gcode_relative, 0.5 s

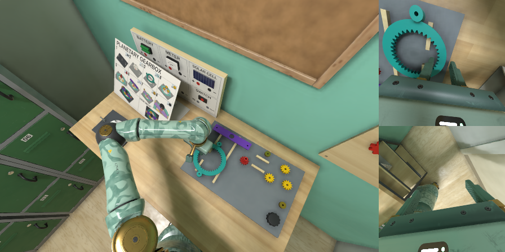R 505 -404 187, 0 0 -100, 0 -100 0, 110. L 395 441 49, 0 0 -100, -46 89 0, 38. Camera 275 229 776, 18 41 -89, 88 -46 -4

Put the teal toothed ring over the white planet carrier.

T1 G91 G1 X0.1 Y0.1 Z0.0
T2 G91 G1 X0.1 Y-0.2 Z-15.4
